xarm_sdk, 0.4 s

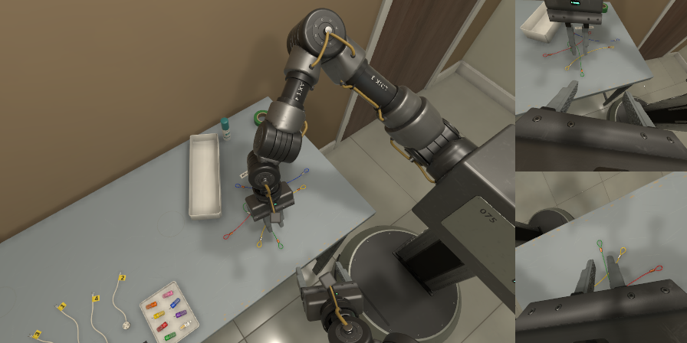R 467 -353 79, 5 33 -94, 98 -18 -1, 22. L 468 -186 152, -34 -67 -66, -89 46 -1, 81. Camera 668 -127 920, -27 -40 -88, -82 57 -1
right.set_servo_cartesian([467.5, -352.7, 79.2, -179.5, -19.3, 79.7])
right.set_gripper_position(171)
left.set_servo_cartesian([467.9, -186.1, 151.7, -179.3, -48.8, -118.1])
left.set_gripper_position(626)

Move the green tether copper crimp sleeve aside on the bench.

right.set_servo_cartesian([470.8, -341.8, 53.8, -180.0, -20.0, 81.9])
left.set_servo_cartesian([458.8, -208.8, 135.8, -180.2, -50.0, -116.1])
